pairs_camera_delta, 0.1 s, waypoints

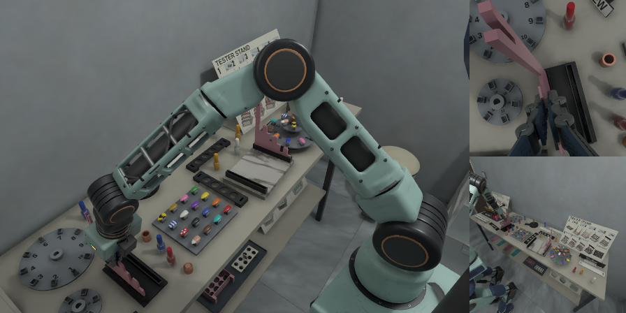R -283 237 791, -27 59 76, 60 -52 61, 4. Base. Camera 796, 0 -76 -65

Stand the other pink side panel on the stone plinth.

position x=+0 y=-18 z=-16 rotation rx=+0.5 ry=+0.5 rz=+0.1 grip=-4
